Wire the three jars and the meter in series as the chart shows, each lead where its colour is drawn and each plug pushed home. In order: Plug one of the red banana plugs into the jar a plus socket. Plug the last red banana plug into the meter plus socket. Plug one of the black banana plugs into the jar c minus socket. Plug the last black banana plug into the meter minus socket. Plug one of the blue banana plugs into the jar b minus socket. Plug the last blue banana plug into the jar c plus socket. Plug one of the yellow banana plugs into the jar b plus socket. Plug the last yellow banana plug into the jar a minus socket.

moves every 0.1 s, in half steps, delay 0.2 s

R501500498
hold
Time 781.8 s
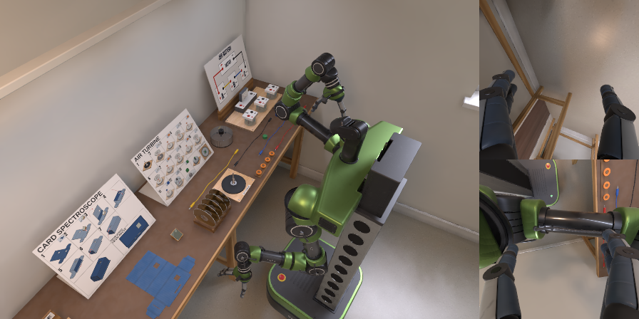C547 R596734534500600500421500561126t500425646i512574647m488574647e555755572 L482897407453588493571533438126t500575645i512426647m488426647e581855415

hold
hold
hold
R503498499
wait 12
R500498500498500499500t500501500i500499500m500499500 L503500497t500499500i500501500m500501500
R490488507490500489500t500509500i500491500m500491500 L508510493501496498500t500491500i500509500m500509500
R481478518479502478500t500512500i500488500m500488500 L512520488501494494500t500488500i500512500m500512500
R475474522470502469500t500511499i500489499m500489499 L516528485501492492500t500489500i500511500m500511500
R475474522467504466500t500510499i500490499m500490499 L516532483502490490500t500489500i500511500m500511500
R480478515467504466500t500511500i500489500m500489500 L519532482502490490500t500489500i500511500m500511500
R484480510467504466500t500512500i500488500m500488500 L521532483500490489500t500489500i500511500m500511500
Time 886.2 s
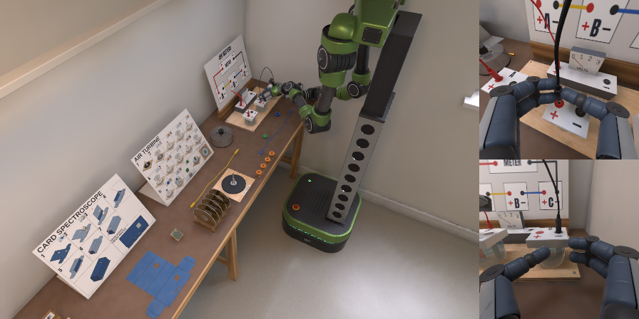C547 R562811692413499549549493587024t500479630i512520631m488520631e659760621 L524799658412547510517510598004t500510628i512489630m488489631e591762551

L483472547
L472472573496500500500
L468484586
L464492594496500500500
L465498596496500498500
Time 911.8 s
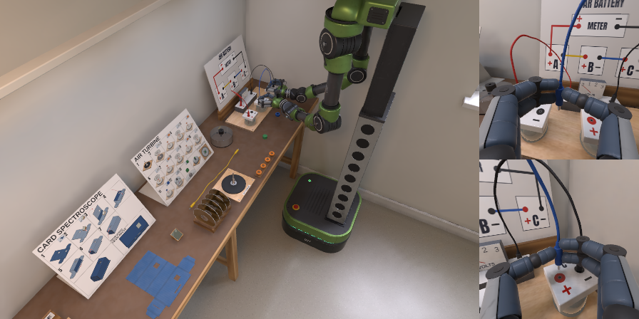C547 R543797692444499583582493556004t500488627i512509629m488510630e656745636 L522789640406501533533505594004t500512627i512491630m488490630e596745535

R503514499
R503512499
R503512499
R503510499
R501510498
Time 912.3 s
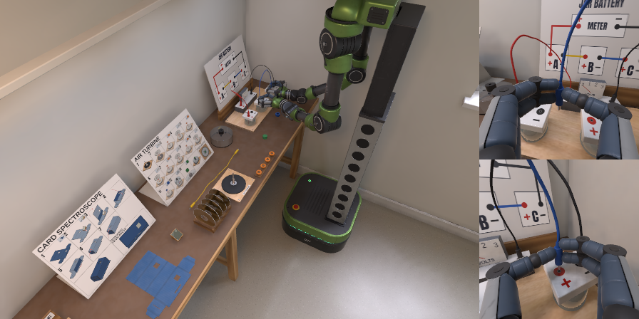C547 R544801692443501582582495557004t500488627i512509629m488510630e654745636 L522789640406501533533505594004t500512627i512491630m488490630e596745535

hold
R501504498
hold
hold
R503506499
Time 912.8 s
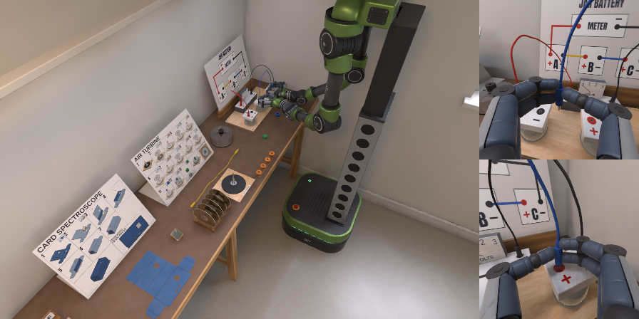C547 R544802692443500582582495557004t500488627i512509629m488510630e653745637 L522789640406501533533505594004t500512627i512491630m488490630e596745535

R503510499
R503514499
R501514498
R503518499
R503520499498500499500
R503518499
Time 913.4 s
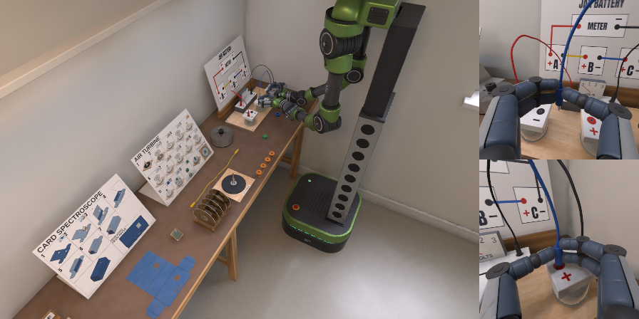C547 R543804692443500582582495557004t500488627i512508629m488510630e651746637 L522789640406501533533505594004t500512627i512491630m488490630e596745535

hold
R503508499
R503504499
R503498499
R503496499
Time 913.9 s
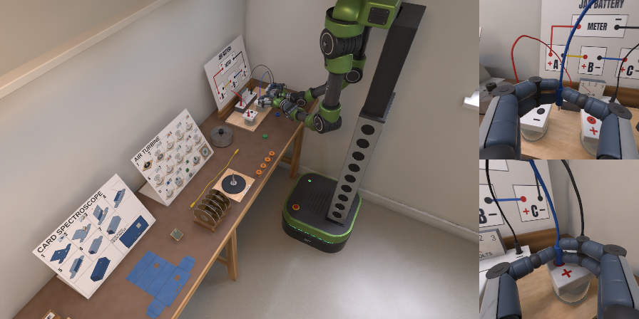C547 R544805692443500582582495557004t500488627i512509630m488510631e651746638 L523789640406501533533505594004t500512627i512491630m488490630e596745535

R503494499
hold
hold
hold
Ri500494497
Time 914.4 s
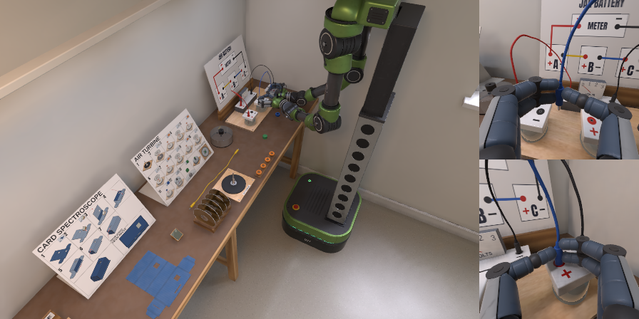C547 R544804692443501582582495557004t500488627i512508629m488510631e652746637 L522789640406501533533505594004t500512627i512491630m488490630e596745535

Rt500504498i500498498m500496497
Rt500497501i500506500m500504499
Rt500492503i500511501m500509500
Rt500491502i500511501m500510500
Rt500493502i500507501
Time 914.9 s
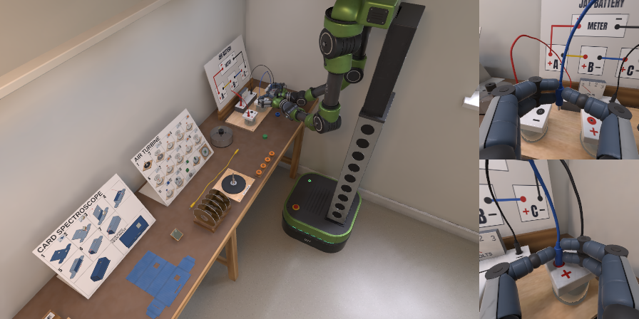C547 R544804692443501582582495557012t500485628i512513630m488513630e652745637 L522789640406501533533505594004t500512627i512491630m488490630e596745535

Rt500497500m500503500
hold
R504500495t500501500
R517500477
R532498458 L504498502
R550492452 L514498517
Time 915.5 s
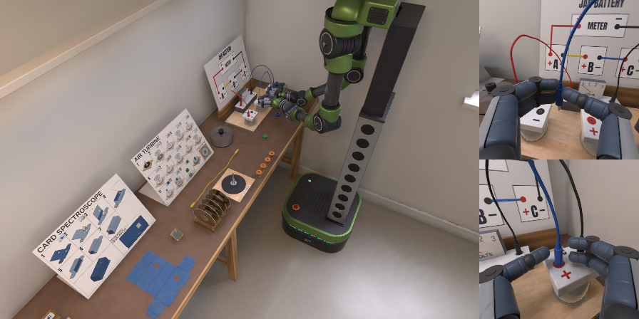C547 R544804691443501582582495557024t500479629i512520630m488520630e653745637 L522789640406501533533505594004t500512627i512491630m488490630e596745535

R560482459 L524498535
R565472483 L532500550
R566464505 L534500557
R564460524 L535500558
R562458532 L534498557
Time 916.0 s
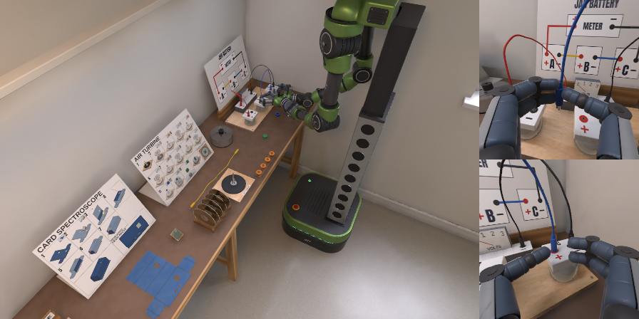C547 R554801684443501582582495557024t500479629i512520630m488520630e667743634 L526789646406501533533505594004t500512627i512491630m488490630e594746540

R561456536 L534498555
R556458536 L534498555
R540470527 L534498555
L531500553
L504506544
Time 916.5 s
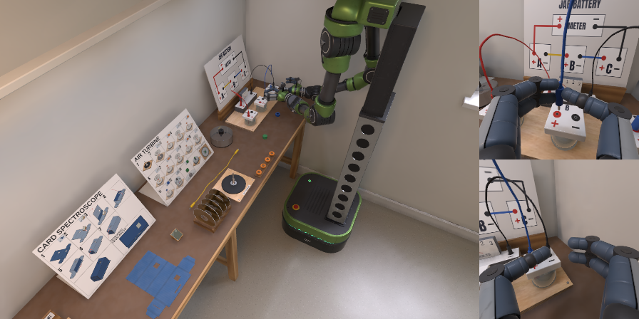C547 R567793691443501582582495557024t500479629i512520630m488520630e676740624 L533789658406500533533505594004t500512627i512491630m488490630e592745550

L477514531
L465526519
L466534511
L480532506
L490522502
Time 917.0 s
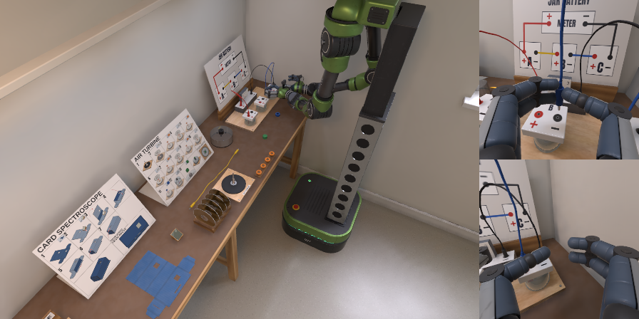C547 R568792693443501582582495557024t500479629i512520630m488520630e676740623 L531792666406500533533506594004t500512627i512491630m488490630e590744560

L498514499
L501510498
hold
hold
L501500498
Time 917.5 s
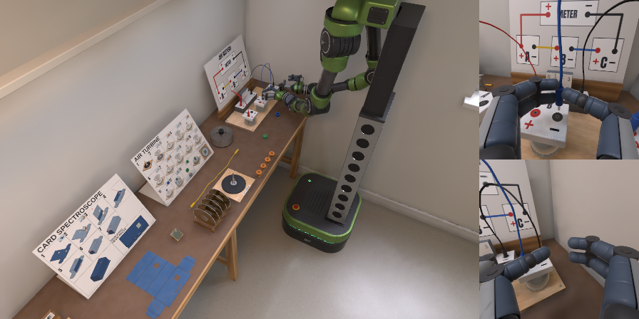C547 R568792693443501582582495557024t500479629i512520630m488520630e676740623 L529797667406501533533506594004t500512627i512491630m488490630e589743564

hold
hold
hold
L499508497
L497516497499500502500
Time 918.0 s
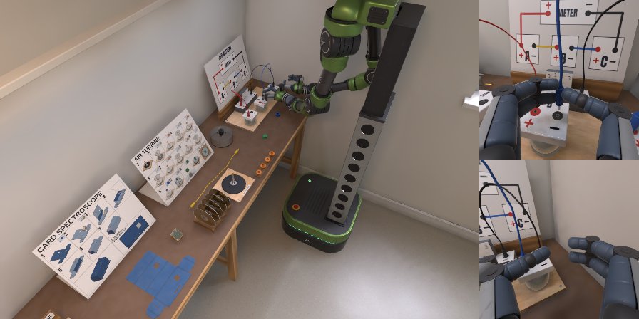C547 R568792693443501582582495557024t500479629i512520630m488520630e676740623 L529797667406501533533505594004t500512627i512491630m488490630e589743564

L497518497
L499516497
L499514497
L501512498
L501510498
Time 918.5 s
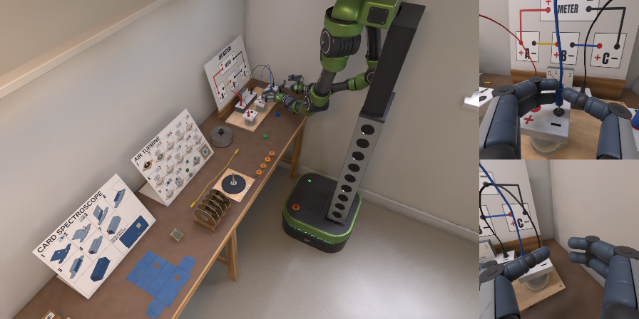C547 R568792693443501582582495557024t500479629i512520630m488520630e676740623 L529801667406500534533506594004t500512627i512491630m488490630e588742568

L501510498
hold
hold
hold
hold
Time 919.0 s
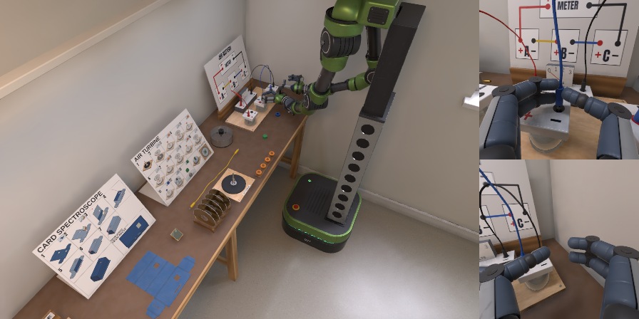C547 R568792692443501582582495557024t500479629i512520630m488520630e676740623 L529802667406500533533506594004t500512627i512491630m488490630e588741570

hold
L501504498
L501508498
L501512498
L502516496
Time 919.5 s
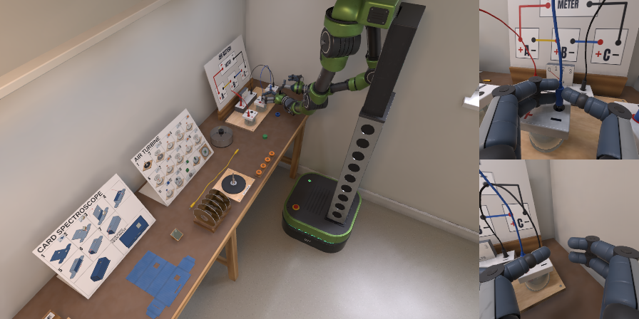C547 R568792692443501582582495557024t500479629i512520630m488520630e676740623 L529803667406500533533506594004t500512627i512491630m488490630e587741571

L502518496
L500520496
L499516497
hold
L499508497
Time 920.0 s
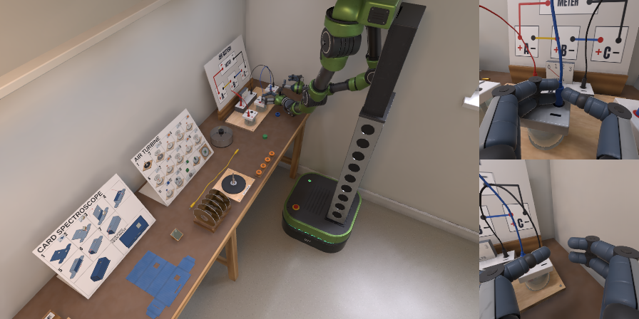C547 R569791692443501582582495557024t500479629i512520630m488520630e676740623 L529805667406499533533506594004t500512627i512491630m488490630e587739576

L499504497
L500500496
L500496496
L500496496
L499496497
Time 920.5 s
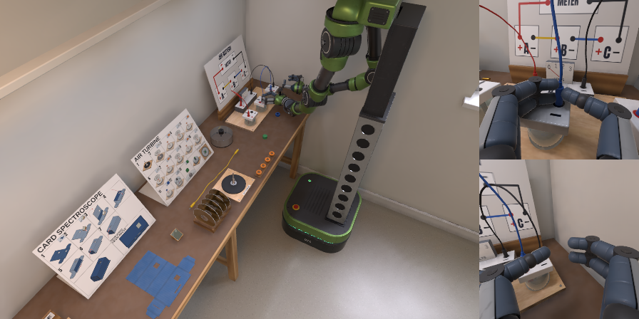C547 R568792692443501582582495557024t500479629i512520630m488520630e676740623 L529804667406500533533506594004t500512627i512491630m488490630e587740574

L501496498500500500500
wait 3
Lt500494497i500505497m500507496
Lt500500499i500499499m500500498
Lt500507502i500492501m500493500
Lt500509502i500489500m500491500
Lt500509503i500490501m500491501
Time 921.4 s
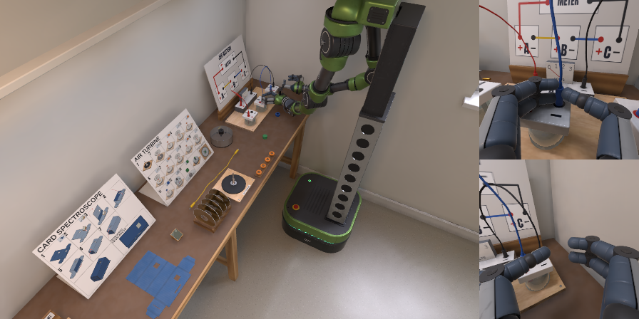C547 R568792693443501582582495557024t500479629i512520630m488520630e676740623 L529804667406500533533506594006t500513627i512490630m488489630e587740573

Lt500504501i500495500m500495500
Lm500498500
hold
L517500492
L546500481
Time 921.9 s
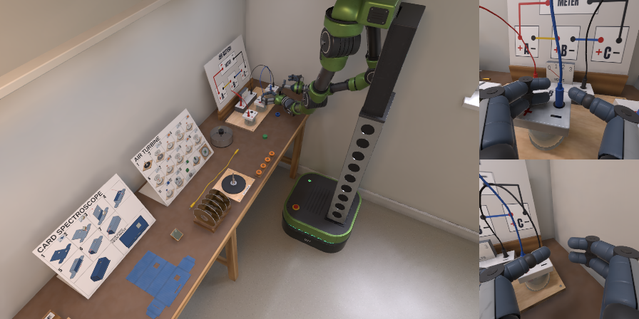C547 R568792693443501582582495557024t500479629i512520630m488520630e676740623 L529804667406500533533506594024t500521629i512480630m488480630e587740572

L573496469
L587492462
R500498489503500493500t500498500i500501500m500501500 L570488452494504504500t500501500i500499500m500499500
R496496479509498480500 L531488437482512510500
R491496467513496466500 L495486423469518515500
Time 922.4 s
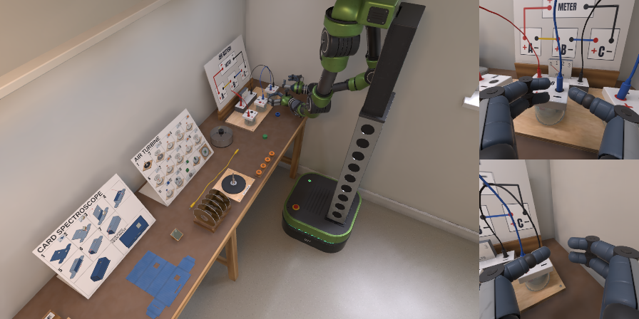C547 R568792692443501582582494557024t500479629i512520630m488520630e676740623 L542803661406501534534507594024t500521629i512480630m488480630e592744562

R489496462515496461500 L476484417463520518500
R489496460516494459500 L470484416460520519500
R489496460516492459500 L469486418459520519500
R490496463516490459500 L471486419459518519500
R490496465516490459500 L473488420457516518500
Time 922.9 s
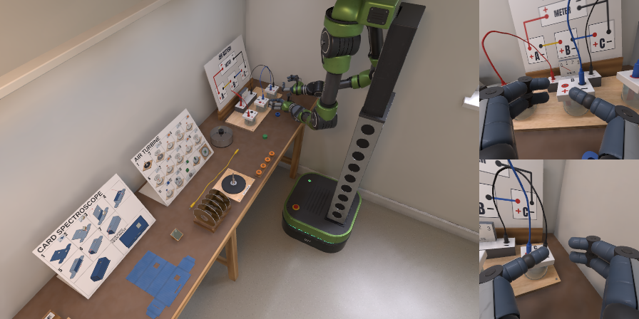C547 R566791685441508581575467558026t500477629i512521631m488521630e683738627 L538800645411500546543534583026t500522629i512479630m488479631e595745535

R488496464514488460500 L470488421457514518500
R489496462514486460500 L470488421455512517500
R489498460512484459500 L468486420454510514500
R489498460513484457500 L467488417455510513500
R488496459513482457500 L465488416454508510500
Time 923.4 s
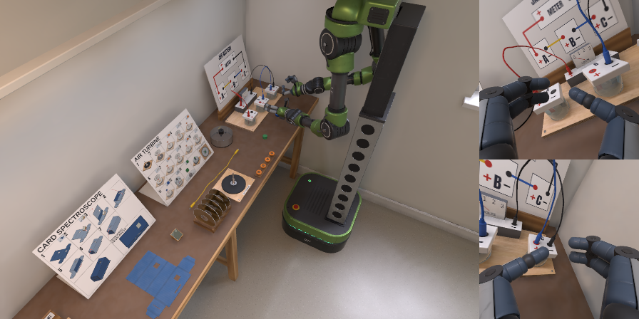C547 R564791678438517577557442558026t500477629i512521631m488521630e686737632 L532798629416506554545564563026t500522629i512479630m488479631e604742520

R487496461513482457500 L466488415452508509500
R489496462510480458500 L466486415453508507500
R489496462510478458500 L466486415452508505500
R487496461508478458500 L466486415453508503500
R487494461506476457500 L466486415452506498500
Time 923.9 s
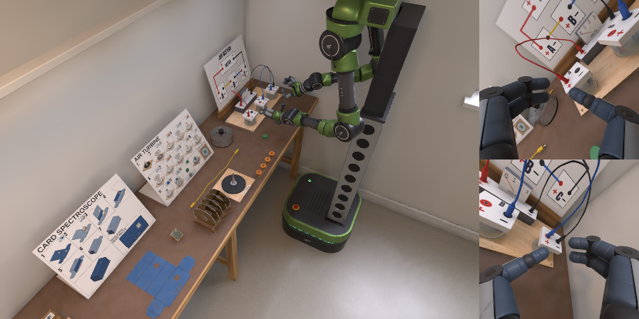C547 R561790670435530570527423558026t500477629i512521631m488521630e685738637 L525796612420520556544583534026t500522629i512479630m488479631e618739516

R487494461506476457500 L466488415453506497500
R487496461504474458500 L464486414455506493500
R487496461503474460500 L463486416456506491500
R489496462501472459500 L465486416457506489500
R487496461500472461500 L464488418458506486500
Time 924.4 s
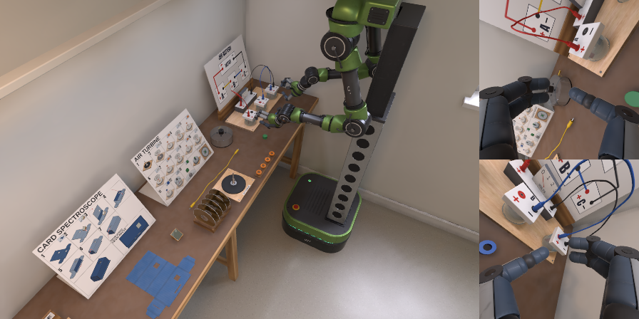C547 R558790661435547560493418556026t500477629i512521631m488521630e679740639 L518793594424540551547588502026t500522629i512479630m488479631e626738524

R489496462498470460500 L464488420459506484500
R488496464496470461500 L456490423463506481500
R488496464494470460500 L445492427464506477500
R487496466494470460500 L451490428468506474500
R487496466493470462500 L470486425470504473500
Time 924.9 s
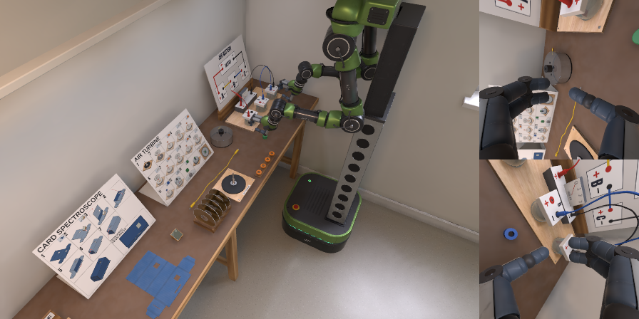C547 R556790652441568544455427551027t500477629i512521631m488521630e668743639 L509792575434564540558577473026t500522629i512479630m488479631e620741534

R489496466491470461500 L486482424474504471500
R491496467490470463500 L485484425476504470500
R494496473490476469500 L485486441481502474500
R497496483494484480500 L487492466
L493496486
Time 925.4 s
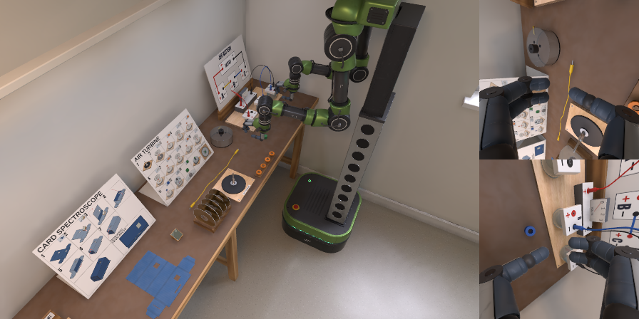C547 R553790646451582529430443543027t500477629i512521631m488521630e654745639 L506789561448580530570560460026t500522629i512479630m488479631e607745540

L499498497497500497500
R504498500500500500500
hold
R502500501
hold
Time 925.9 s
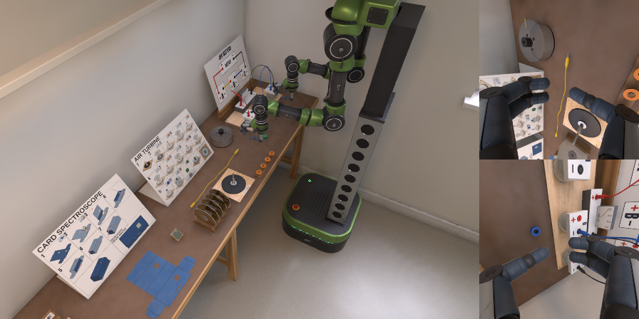C547 R553789645454585526426447542027t500477629i512521631m488521630e651746639 L505789560451583528572556459026t500522629i512479630m488479631e604745541

hold
R500500500 L500500500
R502500501
R502500501
L502498501
hold
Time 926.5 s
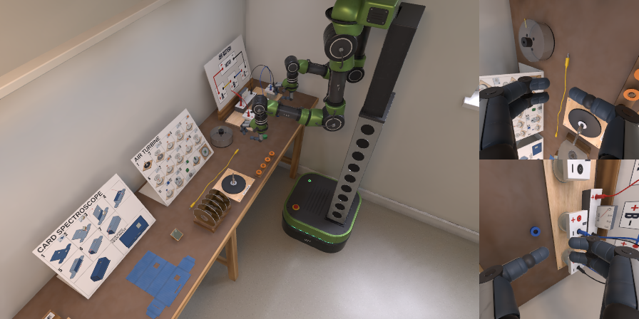C547 R553790645454585527426447542027t500477629i512521631m488521630e651746639 L504789560451583528572556459026t500522629i512479630m488479631e604745541

hold
B500502500
B500508500
B500516500
B500525500
B500534500
B501541500
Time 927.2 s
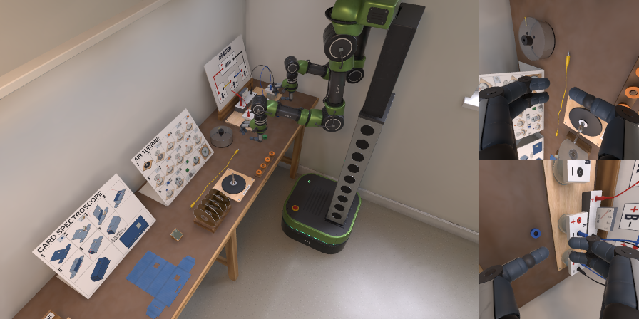C547 R551790642454585526426447542027t500477629i512521631m488521630e648746633 L503789557451583527572556458026t500522629i512479630m488479631e601745535

B501547500
B500553500
B500557500
B500560500
B500562501
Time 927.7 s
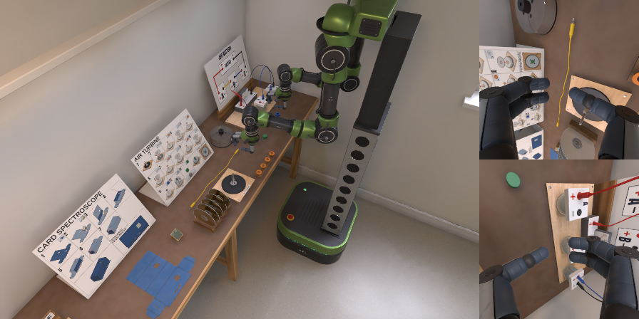C547 R538790619454585526426447542027t500477629i512521631m488521630e635746610 L490789534451583528572556459026t500522629i512479630m488479631e587745512

B501564501
B501564500
B500562500
B500559500
B501555500
